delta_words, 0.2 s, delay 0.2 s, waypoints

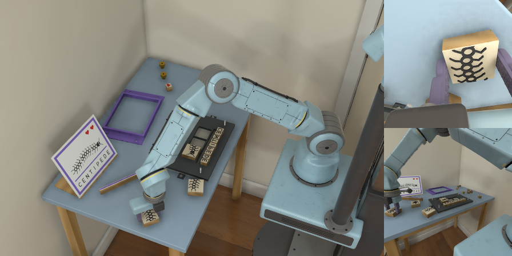R -116 1304 889, 0 100 0, -91 0 -42, 51. Base. Camera 1331, 0 72 70, 100 0 0

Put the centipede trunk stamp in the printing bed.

R up 40 away 20 cw 11 close 9 B500500500
